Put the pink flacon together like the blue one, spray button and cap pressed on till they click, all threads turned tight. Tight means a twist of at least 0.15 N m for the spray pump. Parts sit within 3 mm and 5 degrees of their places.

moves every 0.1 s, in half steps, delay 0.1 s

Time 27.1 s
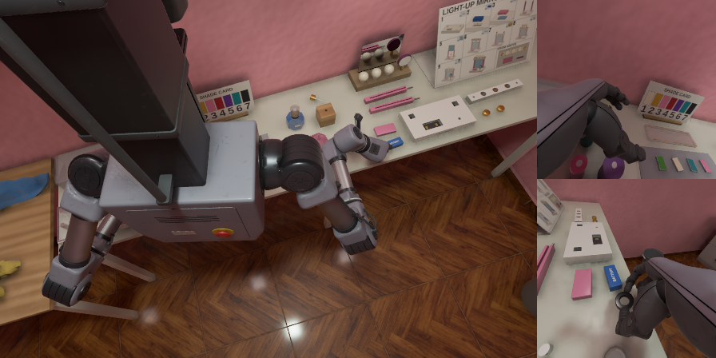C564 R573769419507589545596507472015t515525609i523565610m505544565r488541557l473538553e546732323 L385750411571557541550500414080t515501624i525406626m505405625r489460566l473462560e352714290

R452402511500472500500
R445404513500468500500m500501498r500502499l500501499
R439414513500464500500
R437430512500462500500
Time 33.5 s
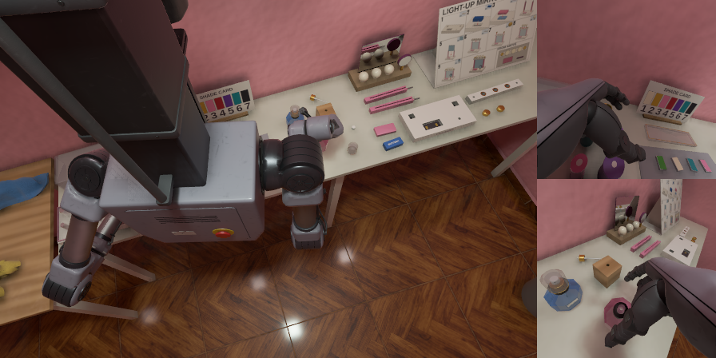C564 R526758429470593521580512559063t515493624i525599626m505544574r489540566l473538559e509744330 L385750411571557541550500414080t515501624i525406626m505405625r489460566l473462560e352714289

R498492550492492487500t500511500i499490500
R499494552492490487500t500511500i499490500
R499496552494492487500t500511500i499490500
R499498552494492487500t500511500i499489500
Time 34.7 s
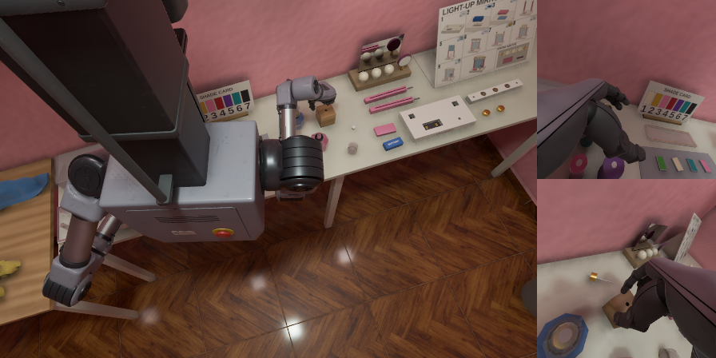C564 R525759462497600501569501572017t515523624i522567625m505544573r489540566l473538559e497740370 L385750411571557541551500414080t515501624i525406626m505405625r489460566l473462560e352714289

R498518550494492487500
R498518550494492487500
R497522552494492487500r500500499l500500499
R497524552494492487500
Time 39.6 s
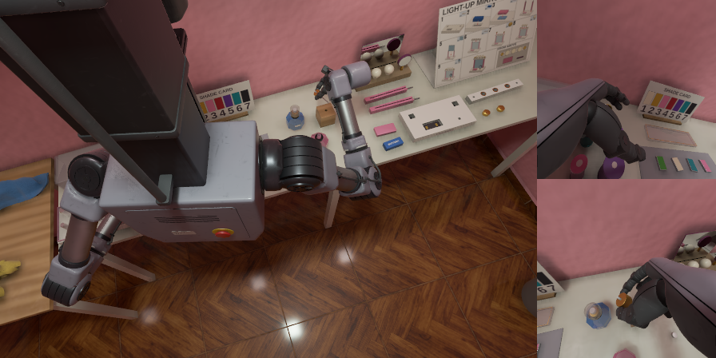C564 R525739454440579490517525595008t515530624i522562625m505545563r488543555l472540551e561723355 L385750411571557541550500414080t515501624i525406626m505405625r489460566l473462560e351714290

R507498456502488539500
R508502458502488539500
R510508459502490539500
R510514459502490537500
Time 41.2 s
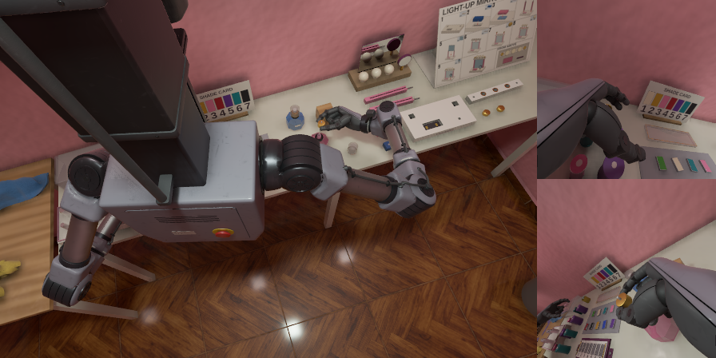C564 R526748428406522473476518596008t515530624i522562625m505545563r488543555l472540551e576707341 L385750411571557541550500414080t515501624i525406626m505405625r489460566l473462560e352714290

R496506501498500493500
R496510501498500493500
R496514501498500493500
R497522501
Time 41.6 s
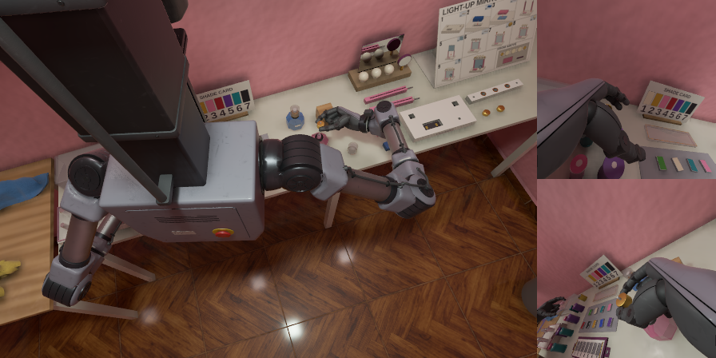C564 R526750428407526473477520595008t515530624i522562625m505545563r488543555l472540551e575708341 L385750411571557541550500414080t515501624i525406626m505405625r489460566l473462560e352714290

R500530500
R498540499
R498546499
R500542500
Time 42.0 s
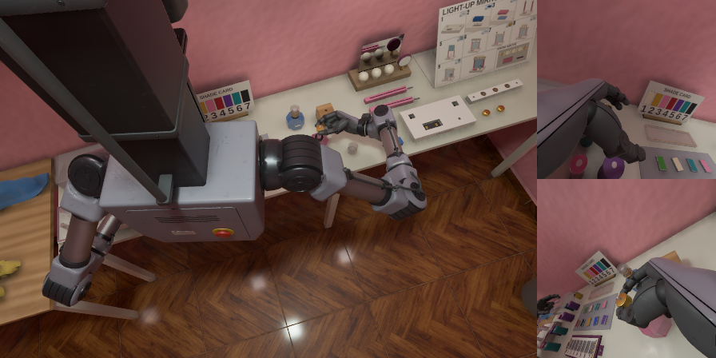C564 R525758428407526473478520595008t515530624i522562625m505545563r488543555l472540551e570714341 L385750411571557541550500414080t515501624i525406626m505405625r489460566l473462560e352714290

R500534500
R502526501
R500520500
R500512500
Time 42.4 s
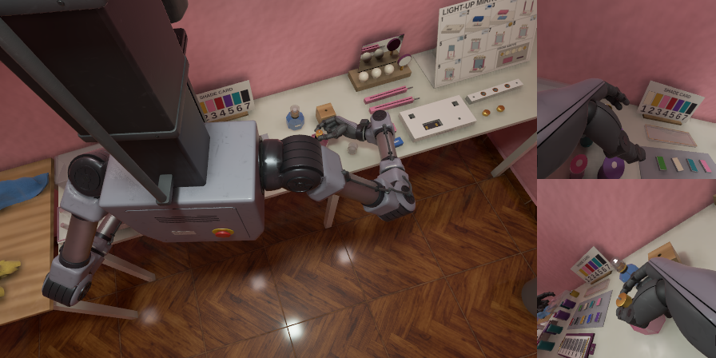C564 R525763428408526472477520595008t515530624i522562625m505545563r488543555l472540551e567718342 L385750411571557541550500414080t515501624i525406626m505405625r489460566l473462560e352714290

R500508500
R500504500
R500502500
hold
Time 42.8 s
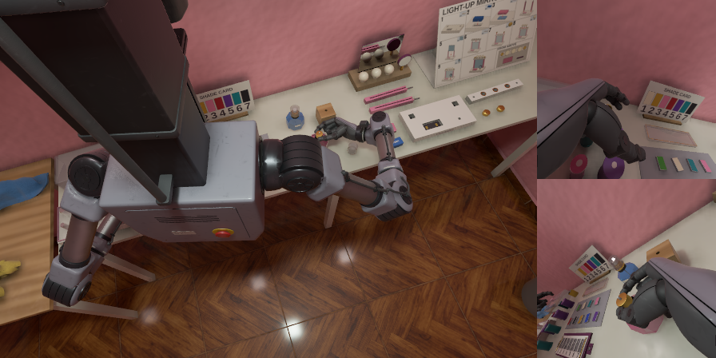C564 R525765428408526473477520595008t515530624i522562625m505545563r488543555l472540551e566719343 L385750411571557541550500414080t515501624i525406626m505405625r489460566l473462560e352714290

hold
R500500500500504500500t502508498i499492498
R500500500500506500500t501503499i500497499
R500498500500506500500t500499500i500501500
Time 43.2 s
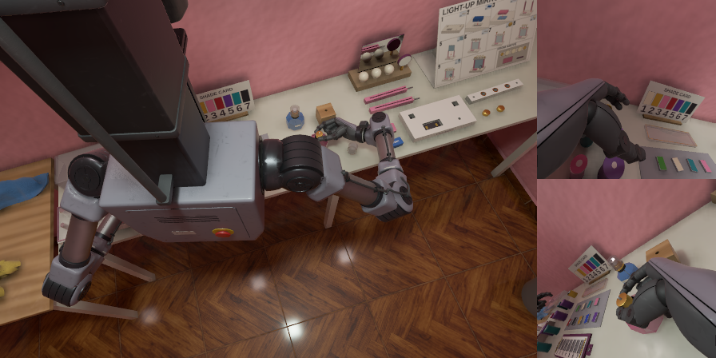C564 R525765428407526475480520596009t515530624i522563625m505545563r488543555l472540551e566719342 L385750411571557541550500414080t515501624i525406626m505405625r489460566l473462560e352714290

R500498500
Rt500499500i500501500
hold
Rt500497500i500503500
R502500501t501493500i501506500m500499503r500499503l500499502
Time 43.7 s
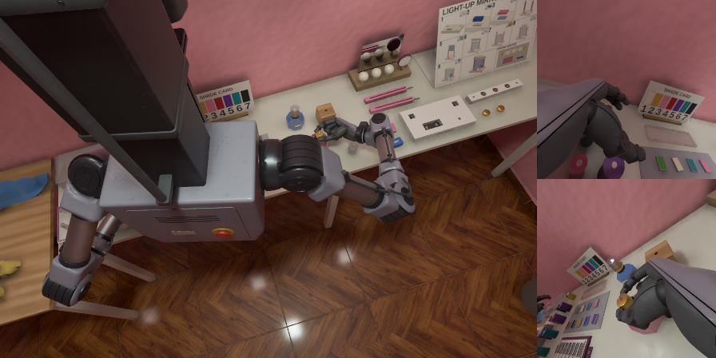C564 R525765428407526476481520596011t514528624i522565625m505545563r488543555l472540551e567718341 L385750411571557541550500414080t515501624i525406626m505405625r489460566l473462560e352714290

R506496502m500500506r500497506l500499504
R513492505i500504500m500500506r500497506l500499504
R523484506m500500506r500498506l500499505
R529480508m500499505r500500505l500499504
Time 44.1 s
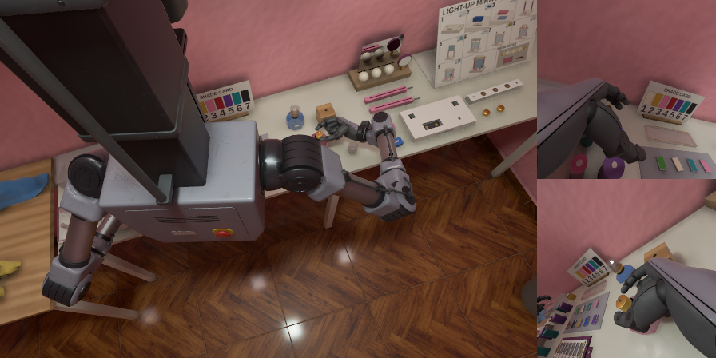C564 R527764429407526476481520596021t515522624i523571625m505545569r489540562l473539555e567718342 L385750411571557541550500414080t515501624i525406626m505405625r489460566l473462560e352714290

R525482508m500499504l500499504
R515486505
R508492503
hold
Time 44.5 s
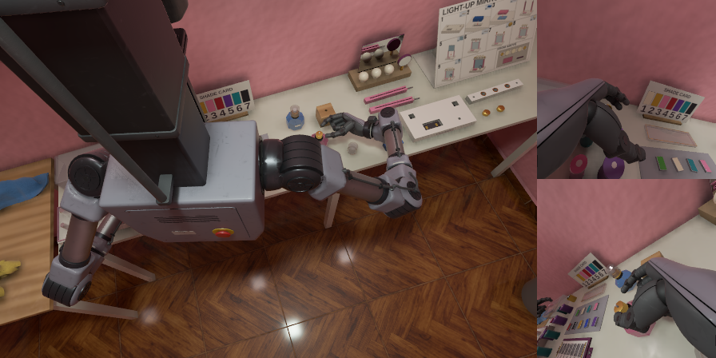C564 R532760430407527476481520596021t515521624i523571625m505543574r489540566l473537560e571714343 L385750411571557541550500414080t515501624i525406626m505405625r489460566l473462560e352714290

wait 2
Rt500499501i500502501m500500501
Rt500492502i501510502m500501512
Rt500481502i502519502m500510532
Rt500473499i503527499m500538546
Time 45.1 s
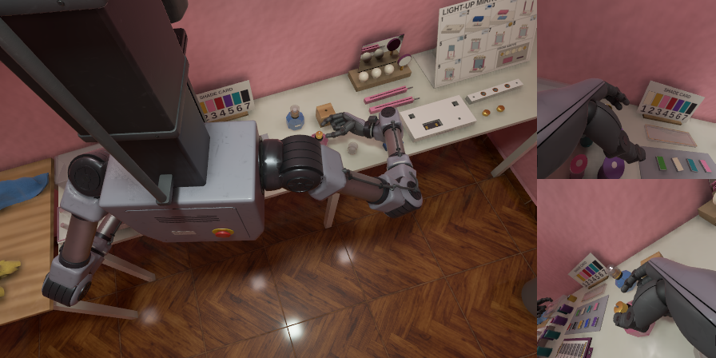C564 R532760430407526476481520596025t515519625i523575626m505543578r489540566l473537560e571714343 L385750411571557541550500414080t515501624i525406626m505405625r489460566l473462560e352714290

Rt500476497i502523497m500559536
Rt500485497i501514497m500544517
Rm500525501
Rm500511499
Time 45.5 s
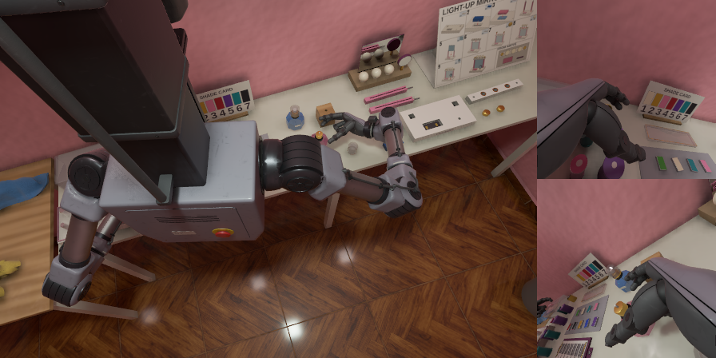C564 R532760430407526476481520596095t515490624i526604625m505596626r489540566l473537560e571714343 L385750411571557541550500414080t515501624i525406626m505405625r489460566l473462560e352714290

hold
R497498501502498501500t500503501i500497501m500494500
R492494504507496498500t500506501i499493501m500488500
R484486509516492497500t500509501i499491501m500488500
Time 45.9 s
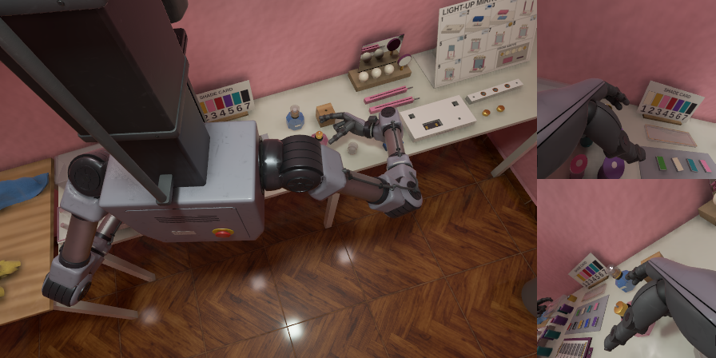C564 R532760430407526476480520596096t515489623i526605625m505604625r489540566l473537560e570714344 L385750411571557541550500414080t515501624i525406626m505405625r489460566l473462560e352714290

R476478515522486497500t500510500i499490500m500490500
R469472521527482496500t500510500i499491500m500490500
R465470522532480494500t500511500i499490500m500490500
R465472522532482494500t500511500i499490500m500490500
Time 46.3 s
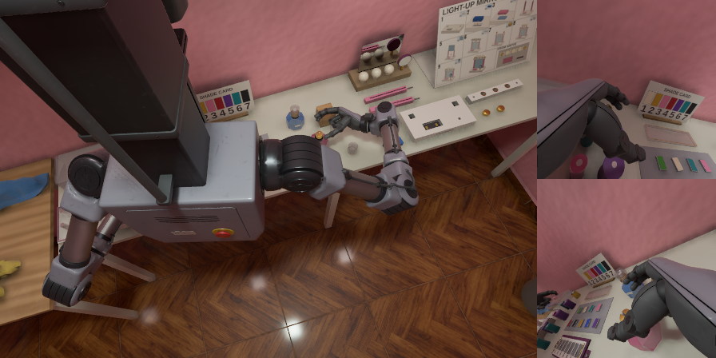C564 R526755434411534471470504595071t515502624i524590626m505587625r489540566l473537560e568717348 L385750411571557541550500414080t515501624i525406626m505405625r489460566l473462560e352714290

R466474520532482494500t500511500i499489500m500489500
R465474522531480496500t500511500i499490500m500489500
R465474522531480496500t500510500i499490500m500495500
R465476522532482494500t500504500i500495500m500497500
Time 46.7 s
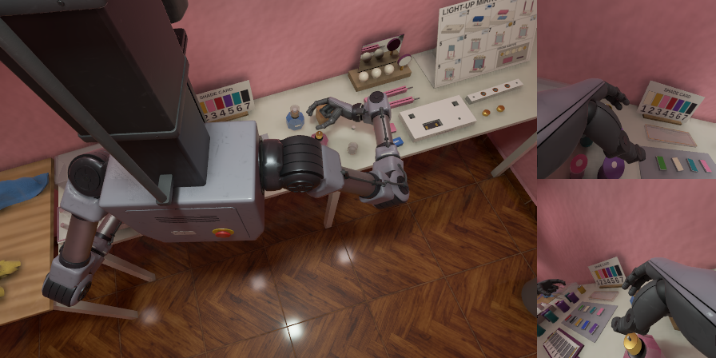C564 R519750438417545468457483589044t515516624i523577626m505573625r489540566l473537560e563721354 L385750411571557541550500414080t515501624i525406626m505405625r489460566l473462560e352714289

R466478520532482494500t500503500i500496500
R466480520532480494500t500499500m500499500
R464480519532480494500t500504499i500496499m500498499l500500499
R464482519531480496500t500501500i500499500m500499500l500501500
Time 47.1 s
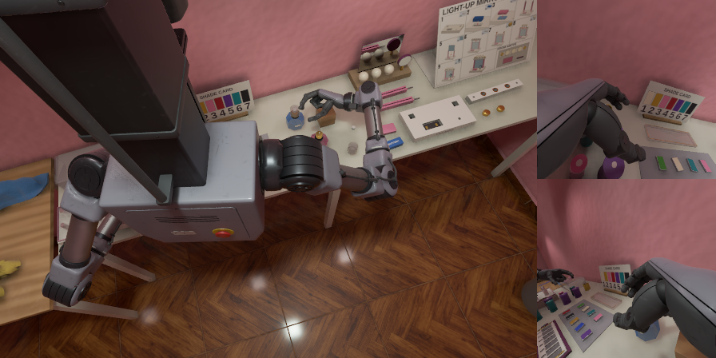C564 R512746442424556468444466575037t515519624i523572626m505572625r489540566l473537560e557724361 L385750411571557541550500414080t515501624i525406626m505405625r489460566l473462560e352714289

R466484520531480496500t500501500
R466484520532482494500t500505500i500498500m500498500r500500499l500500499
R464484519532482494500t500501500i500500499m500500501r500499500l500499500
R464486519532480494500i500501500m500501500
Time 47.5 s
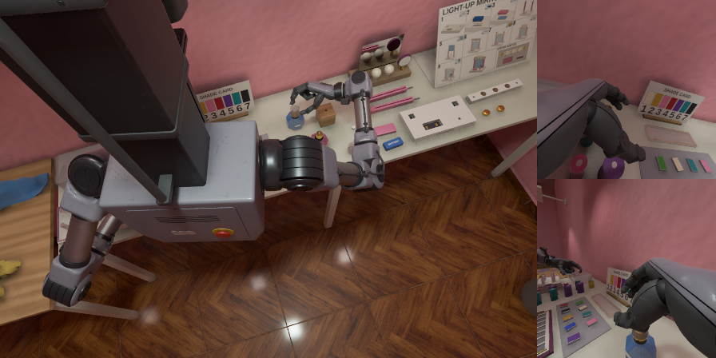C564 R506743446429565471434454560033t515522624i523570626m505570625r489540566l473538559e552726367 L385750411571557541550500414080t515501624i525406626m505405625r489460566l473462560e352714289

R466488520532480494500r500500501l500500501
R466488520532480494500
R464488517531482496500
R464490517531482496500
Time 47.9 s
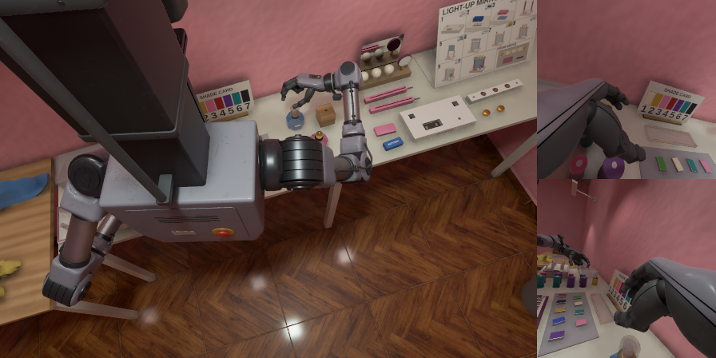C564 R498741451436574478425446537034t515522624i523571626m505571625r489540566l473537560e544728375 L385750411571557541550500414080t515501624i525406626m505405625r489460566l473462560e352714289

R464492517530480493500
R466492520532480494500
R466492520532482494500
R464494517532482494500
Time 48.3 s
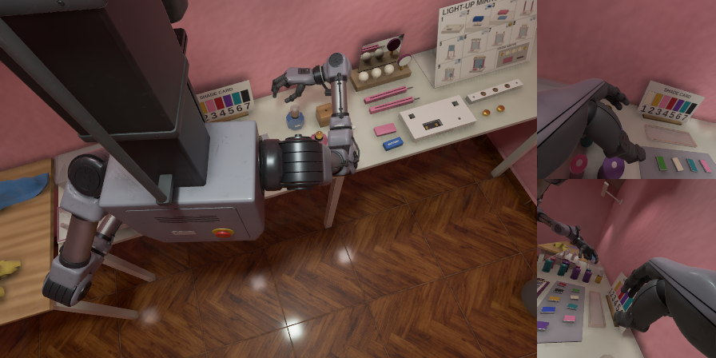C564 R490739455442581488419443510034t515522624i523571626m505571625r489540566l473538560e533729383 L385750411571557541550500414080t515501624i525406626m505405625r489460566l473462560e352714289

R464494517532480494500
R464496517532480494500
R466496518532482494500
R466498518532482494500
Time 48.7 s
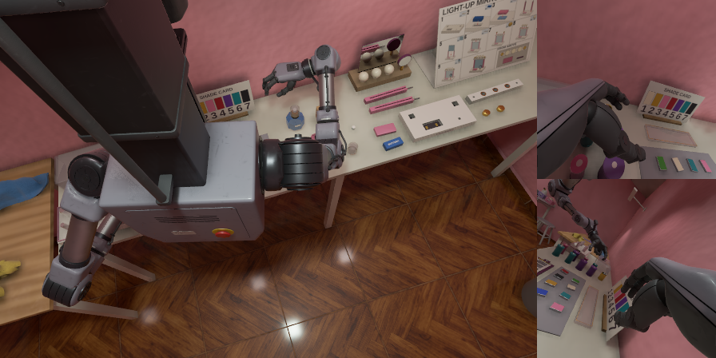C564 R483738460446584500416447485034t515522624i523571626m505571625r489540566l473538560e524729389 L385750411571557541550500414080t515501624i525406626m505405625r489460566l473462560e352714289

R466498518532480494500
R466500518530480493500
R469498517529482495500
R475500512525486496500
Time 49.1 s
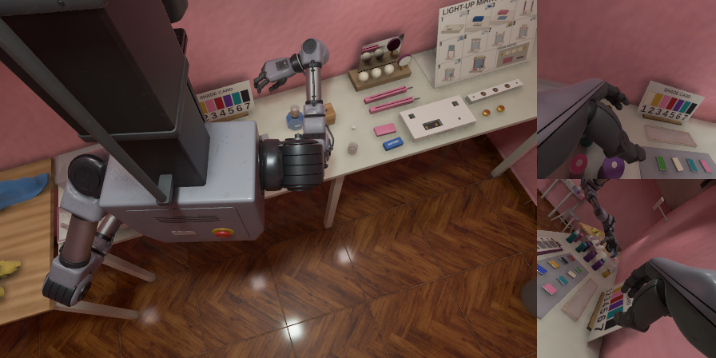C564 R477738463449585511418455465034t515522624i523571626m505571625r489540566l473538560e516728393 L385750411571557541550500414080t515501624i525406626m505405625r489460566l473462560e352714289

R482500509518490498500
R487500506510494497500
hold
hold
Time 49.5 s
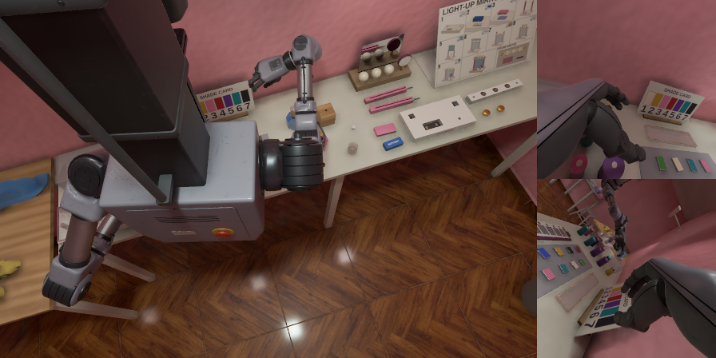C564 R472738466450585518420463453034t515522624i523571626m505571625r489540566l473538560e511727395 L385750411571557541550500414080t515501624i525406626m505405625r489460566l473462560e352714290

R503500499500500500500
hold
B499499501
B497495504
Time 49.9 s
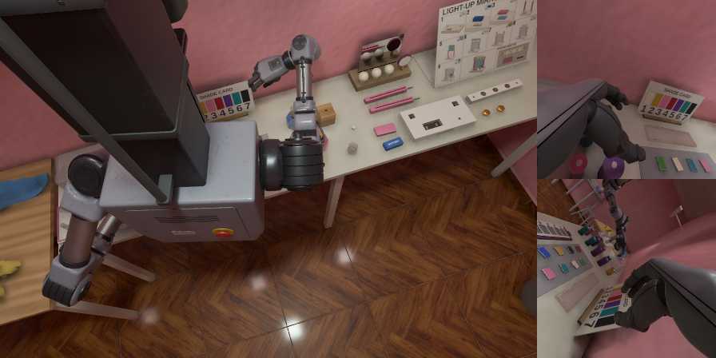C564 R472738466450585518420463452034t515522624i523571626m505571625r489540566l473538560e511727395 L385750411571557541550500414080t515501624i525406626m505405625r489460566l473462560e352714289

B494489509
B490483513
B487476518
B484470523
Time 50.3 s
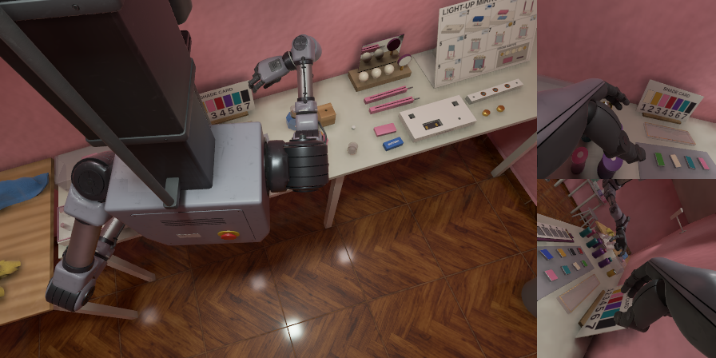C564 R473738464450585517421463450034t515522624i523571626m505571625r489540566l473538560e513727394 L387750408570557543552500415080t515501624i525406626m505405625r489460566l473462560e357714285

B481465528
B478461531
B476457534
B473451538
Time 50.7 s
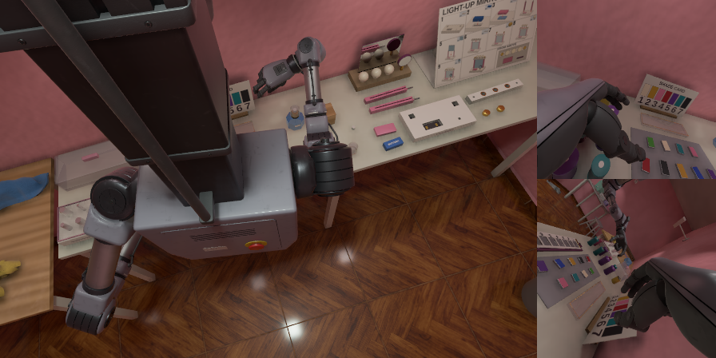C564 R478738457448585512426463444034t515522624i523571626m505571625r489540566l473538560e526727391 L397750393566557549560500420080t515501624i525406626m505405625r489460566l473462560e381714266

B472447541
B470444543
B469441546
B467438549
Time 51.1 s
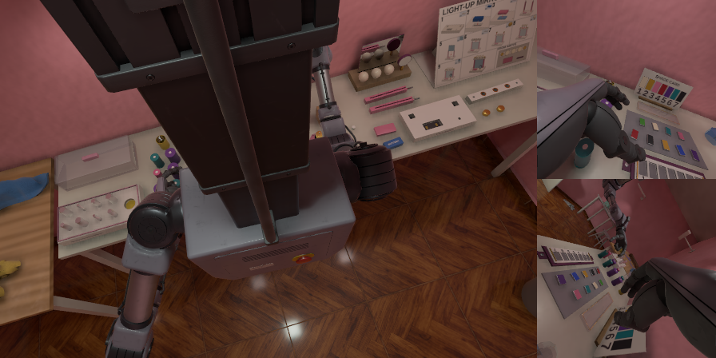C564 R485738449447585507432463436034t515522624i523571626m505571625r489540566l473538560e537727389 L411750377560557556568500427080t515501624i525406626m505405625r489460566l473462560e405714251

B466435550
B465434551
R502500501 B466434551
B466434552
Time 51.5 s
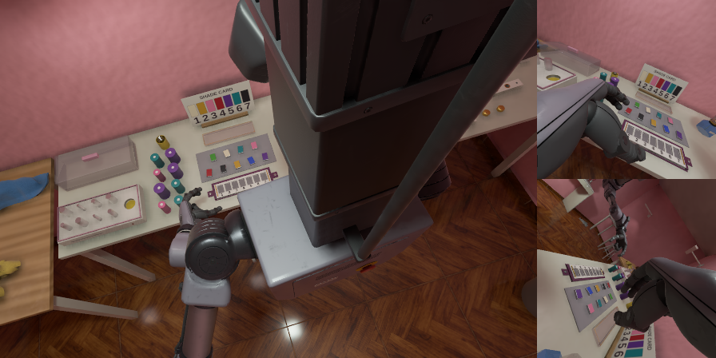C564 R496738439447585498444463426034t515522624i523571626m505571625r489540566l473538560e560727388 L436750355550557565579500439080t515501624i525406626m505405625r489460566l473462560e456714228

B466436550
B466437549
B466436549
B468439547
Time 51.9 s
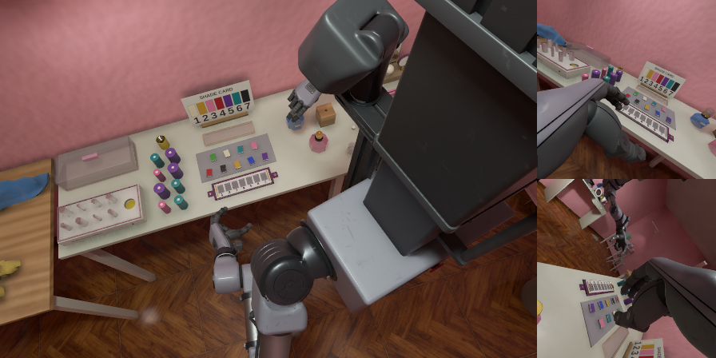C564 R505738432447585491454463419034t515522624i523571626m505571625r489540566l473538560e574727390 L457749341541557571587500450080t515501624i525406626m505405625r489460566l473462560e488714219

B470442545
B471445543
B473450540
B475454537
